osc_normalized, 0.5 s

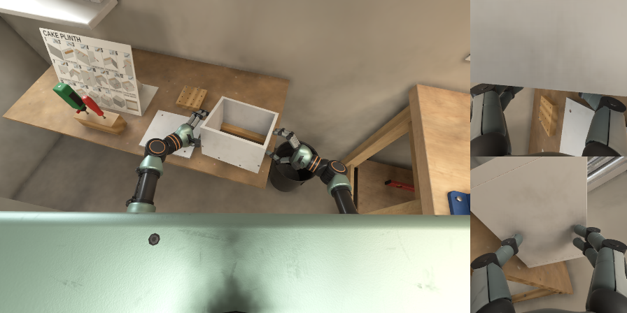R 481 -145 114, 55 83 -8, 43 -20 88, 81, tips 0 -51 145, 12 47 147, -12 48 146. L 561 117 120, 71 -61 -35, -42 5 -91, 80, tips 0 50 145, 12 -47 147, -12 -48 147. Base. Camera 115 0 773, 42 0 -91, 1 -100 0

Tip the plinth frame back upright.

[0.011, 0.026, 0.098, 0.139, 0.406, 0.012, -0.19, 0.000, 0.001, 0.000, 0.000, 0.000, 0.000, 0.000, 0.000, 0.000, 0.004, 0.029, 0.122, 0.146, 0.404, 0.016, -0.28, 0.000, 0.000, 0.000, 0.000, 0.000, 0.000, 0.000, 0.000, 0.000, 0.000, 0.000, 0.000]
